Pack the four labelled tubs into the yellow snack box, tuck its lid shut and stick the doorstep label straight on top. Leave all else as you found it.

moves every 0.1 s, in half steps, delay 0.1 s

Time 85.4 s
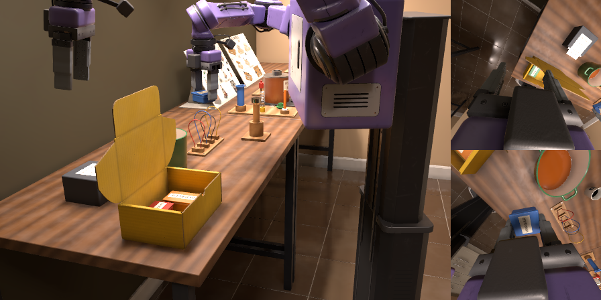C519 R482568556499600501427498568051e526513628 L428535453485599501504500600080e510461418

R500538364499478496500e369490425
R498542365497478497500e375502414
R493546367497478497500e384508402
R489548369497476499500e393514394
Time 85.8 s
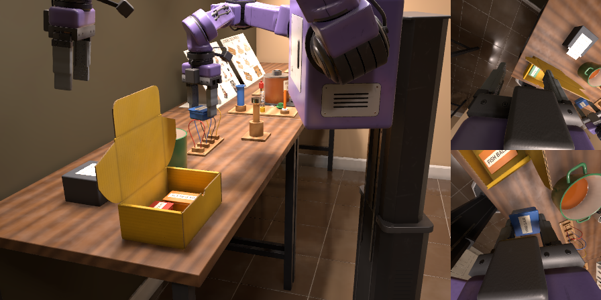C519 R481574537499600501420499559051e509511618 L428535453485599501504500600080e510461418

R485550370497476499500e404524389
R483554371497478499500e417532382
R481554372497478499500e429538382
R480556373497478499500e441544379
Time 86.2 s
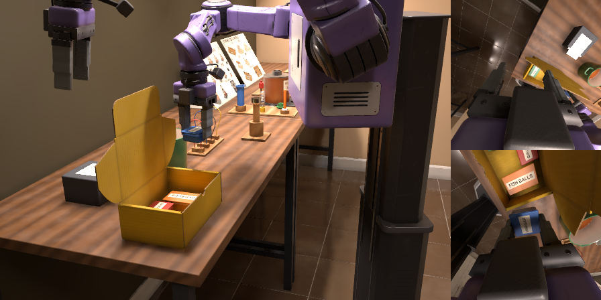C519 R477583512499600501412499547051e488515594 L428535453485599501504500600080e510461418

R479554377497478499500e455544382
R480554385497480499500e467546390
R487542408497484499500e479536409
R491530435497488499500e489528440
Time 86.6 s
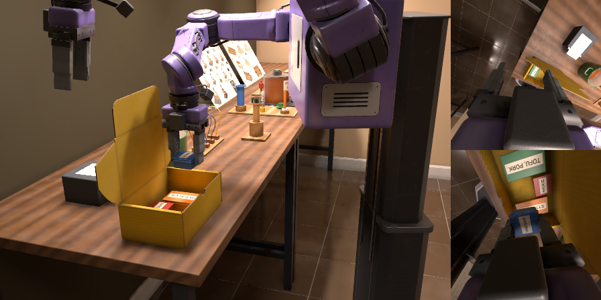C519 R473592493499600501407499536051e482522575 L428535452485599501504500600080e510461418

R498516462
hold
R502504495
hold
